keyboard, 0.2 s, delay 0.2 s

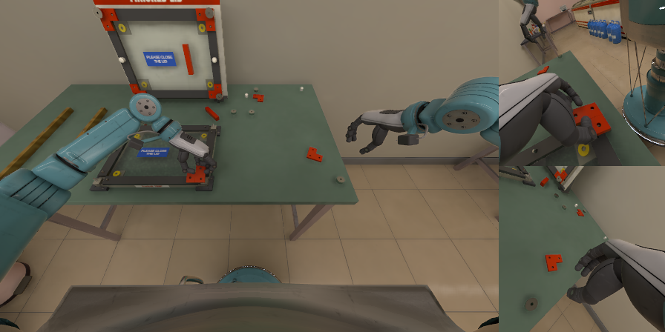R 319 363 333, 0 100 1, -31 -1 95, 34, tips 15 22 125, 24 71 125, 6 71 125. L -152 439 277, 1 95 -32, -100 1 0, 14, tips 17 -26 106, 18 -66 108, 6 -44 64. Base. Head 0 55. Camera 501, 0 82 57, 100 0 0

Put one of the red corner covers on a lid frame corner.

L> f4 w5 k7 x4
